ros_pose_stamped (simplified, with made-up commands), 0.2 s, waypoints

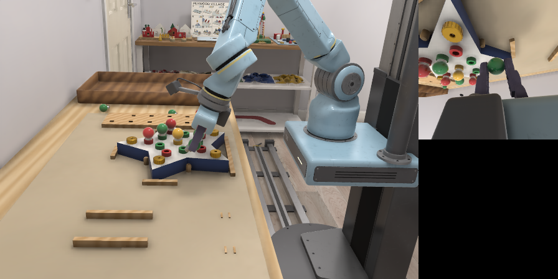R 490 357 859, 35 -5 -94, 15 99 0, 25. Base. Camera 493 1129 1181, -4 -92 -38, -100 3 3
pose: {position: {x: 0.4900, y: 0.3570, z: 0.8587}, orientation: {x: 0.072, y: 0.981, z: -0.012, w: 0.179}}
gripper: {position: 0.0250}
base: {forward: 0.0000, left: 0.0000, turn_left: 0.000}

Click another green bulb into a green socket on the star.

pose: {position: {x: 0.5017, y: 0.3314, z: 0.8584}, orientation: {x: 0.109, y: 0.994, z: -0.001, w: -0.001}}
gripper: {position: 0.0000}
